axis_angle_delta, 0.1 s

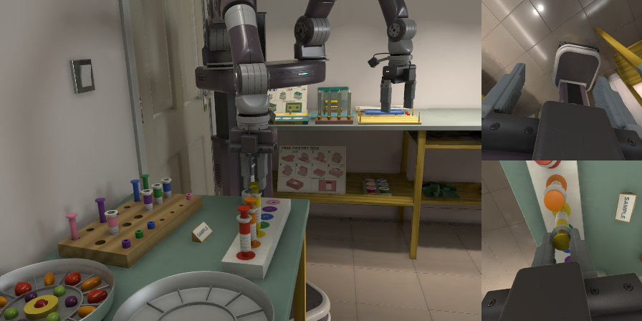R 534 -387 159, -1 -1 -100, -73 -68 1, 23. L 436 204 251, 0 0 -100, 0 -100 0, 94. Base. Camera 1252 -848 450, -83 49 -27, 52 85 -5

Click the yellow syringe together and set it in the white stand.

right position: 0.1 0.0 -1.5; rotation: -0.37 -0.92 0.10 0.2; gripper: 1.6
left position: 0.0 0.0 0.0
base: 0.0 0.0 0.0
